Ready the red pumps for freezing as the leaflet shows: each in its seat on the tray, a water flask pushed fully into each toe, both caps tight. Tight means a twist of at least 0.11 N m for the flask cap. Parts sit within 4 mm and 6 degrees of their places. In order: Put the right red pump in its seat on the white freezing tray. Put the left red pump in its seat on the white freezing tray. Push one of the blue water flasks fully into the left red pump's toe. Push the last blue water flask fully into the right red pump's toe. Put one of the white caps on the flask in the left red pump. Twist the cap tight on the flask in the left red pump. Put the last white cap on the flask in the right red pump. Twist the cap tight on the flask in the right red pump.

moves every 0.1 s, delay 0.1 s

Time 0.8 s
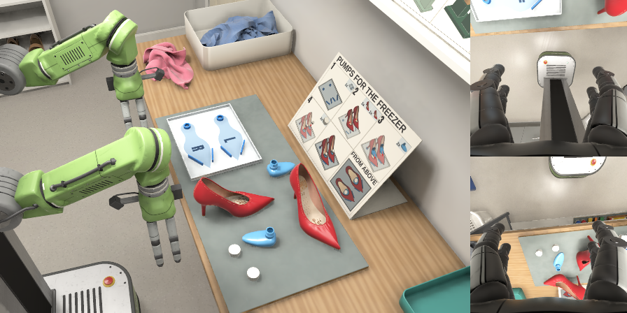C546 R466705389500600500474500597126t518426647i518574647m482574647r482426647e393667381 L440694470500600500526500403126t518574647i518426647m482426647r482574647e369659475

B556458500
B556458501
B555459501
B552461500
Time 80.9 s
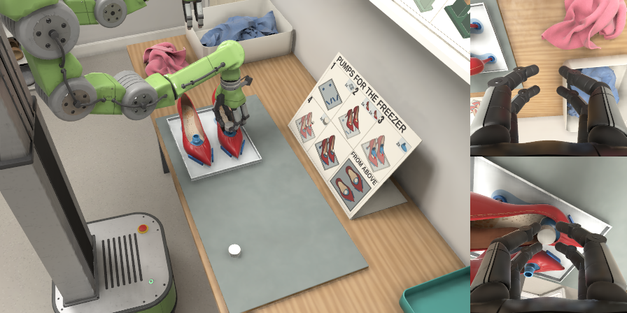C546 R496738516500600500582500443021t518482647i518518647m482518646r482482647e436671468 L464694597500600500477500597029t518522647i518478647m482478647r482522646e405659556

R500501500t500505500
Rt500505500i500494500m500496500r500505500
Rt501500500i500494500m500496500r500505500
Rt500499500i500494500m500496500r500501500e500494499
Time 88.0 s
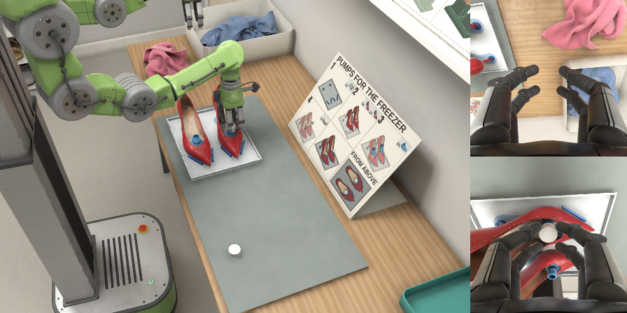C546 R496737516499600500551501414021t518482647i518518647m482518647r482482647e435672467 L464694597500600500477500597029t518522647i518478647m482478647r482522646e405659556

R499503499500452499500
R500503499500462499500t500503500i500497500m500497500r500504500
R499503499500478500500t500505500i500495500m500495500r500506500
R499502499500491500500t500505500i500495500
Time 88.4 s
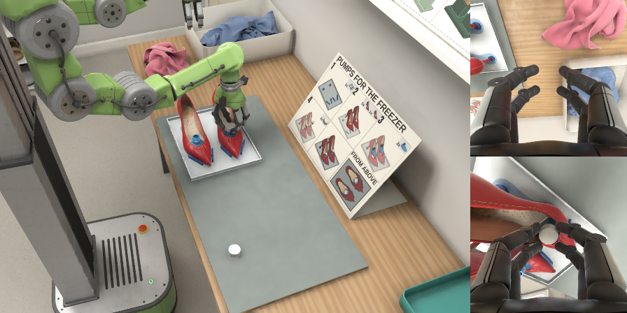C546 R495739516500600500588500453016t518484647i518516647m482516647r482484647e435671467 L464694597500600500477500597029t518522647i518478647m482478647r482522646e405659556

Rt500505500i500495500m500495500r500506500
Rt500503500i500495500m500495500r500506500
Rt501500500i500499500m500495500r500506500
Rt500503498i500496498m500496498r500504498
Rt500507497i500491496m500492496r500508496
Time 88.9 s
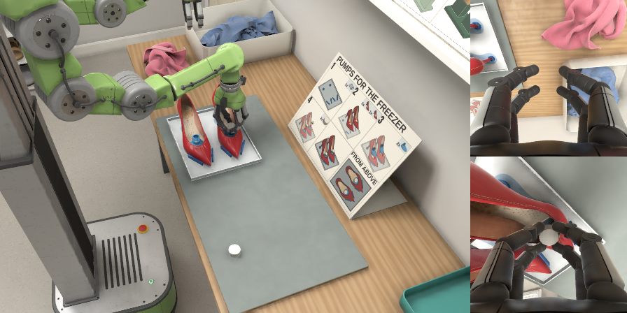C546 R496739516500600500589500454010t519487647i518513647m482512647r482489648e435671467 L464694597500600500477500597029t518522647i518478647m482478647r482522646e405659556

Rm500494496r500507496
Rt500505498i500492497m500494498
Rm500495498
hold
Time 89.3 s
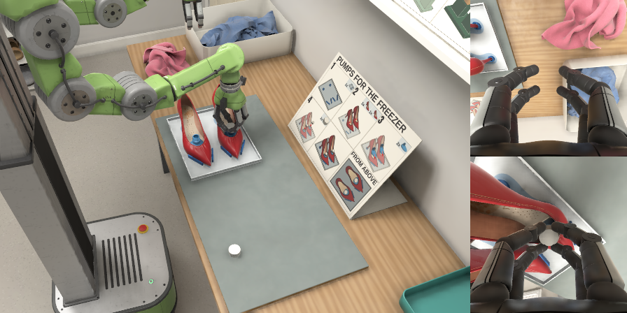C546 R496739516500600500589500454007t519489646i518512646m482511646r482491646e435671467 L464694597500600500477500597029t518522647i518478647m482478647r482522646e405659556

hold
R499500499501520500500
R499500499501540500500
R499501499500552500500t500505498m500493497r500507497
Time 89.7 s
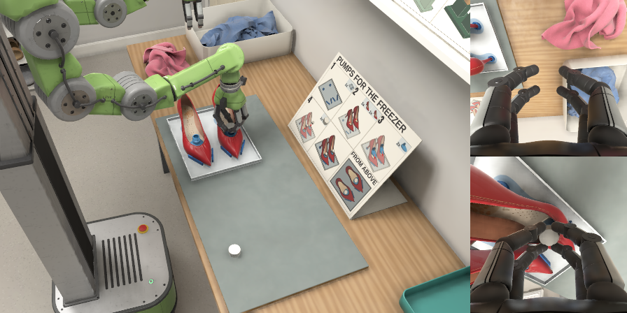C546 R496739516500600501579500439006t519489646i518511646m482511646r482491646e435672467 L464694597500600500477500597029t518522647i518478647m482478647r482522646e405659556

R499501499500555501500i500492497m500492497r500508497
R499501499500557501500t499506498i500491496m500491497r500509496
R499500498500557501500i500490496m500491497
R499500499500557500500t499506498r500510496
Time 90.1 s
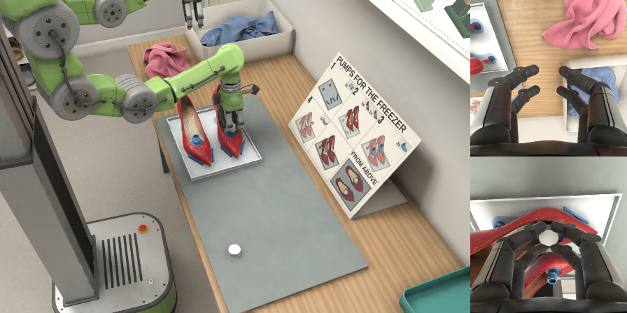C546 R496740516500600501504501400005t519490646i518510646m482509646r482491646e435674467 L464694597500600500477500597029t518522647i518478647m482478647r482522646e405659556

R499500499500557500500
R499500498499557500500
R499500498500556501500
R499500499500557501500
